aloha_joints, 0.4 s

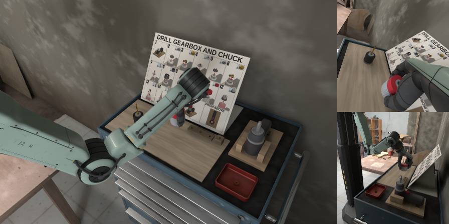R joints 19 25 95 37 -105 -61, 622 -57 87, 0 0 -100, 55 84 0, 48, tips 19 22 149, 31 89 150, 8 90 150, -13 52 68. Torso joints 780. Base. Camera 130 -502 711, 53 52 -67, 67 -74 -5
[0.337, 0.429, 1.657, 0.654, -1.840, -1.071, 0.42, 0.019, 0.022, 0.149, 0.031, 0.089, 0.150, 0.008, 0.090, 0.150, -0.013, 0.052, 0.068, 0.780, 0.000, 0.000, 0.000]

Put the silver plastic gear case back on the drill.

[0.455, 0.587, 1.507, 0.670, -1.884, -1.110, 0.29, 0.020, 0.041, 0.145, 0.030, 0.081, 0.149, 0.008, 0.080, 0.148, -0.013, 0.052, 0.068, 0.780, 0.000, 0.000, 0.000]
